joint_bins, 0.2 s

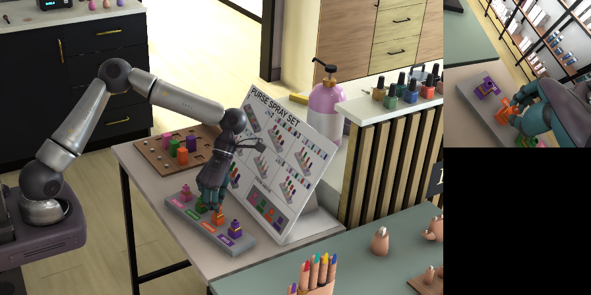R joints -19 51 -57 79 7 86 113, 488 -206 86, 0 -1 -100, -84 -54 0, 8, tips 14 36 123, 23 61 125, 5 57 124, -10 43 56, -22 42 51. Torso joints 558. Base. Camera -84 -1344 1033, 39 76 -51, 89 -45 1

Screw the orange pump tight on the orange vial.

128 128 128 128 128 129 129 0 127 124 131 128 130 129 129 130 129 128 128 128 128 128 128 128 128 128 128
